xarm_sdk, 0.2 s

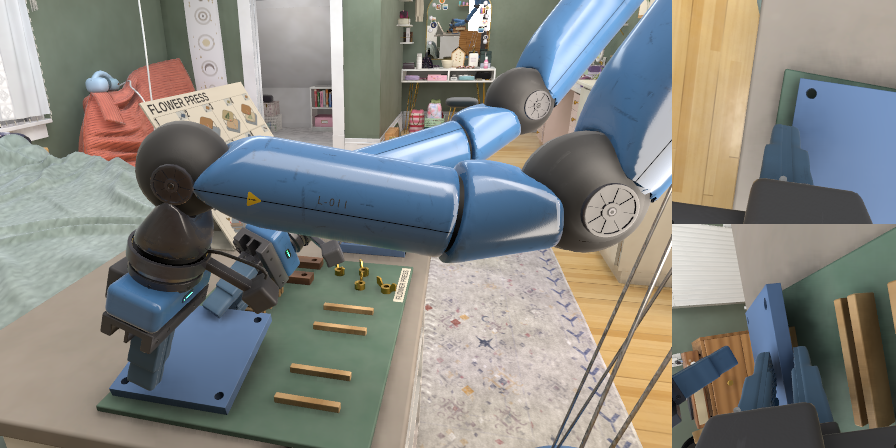R 634 201 47, 40 75 -52, 0 -57 -82, 17. L 643 341 57, 34 0 -94, 0 -100 0, 0. Base. Camera 354 680 362, 24 -90 -36, -97 -25 -2
right.set_servo_cartesian([634.0, 200.7, 47.4, -122.2, -13.2, -19.9])
right.set_gripper_position(154)
left.set_servo_cartesian([642.8, 341.4, 57.2, 179.9, -19.8, -0.2])
left.set_gripper_position(0)
base.move(0.0, 0.0, 0.0)

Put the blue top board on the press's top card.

right.set_servo_cartesian([633.7, 205.8, 57.1, -122.7, -13.5, -19.8])
right.set_gripper_position(0)
left.set_servo_cartesian([643.3, 348.6, 81.8, 179.8, -19.8, -0.2])
base.move(0.1, -0.1, 0.0)
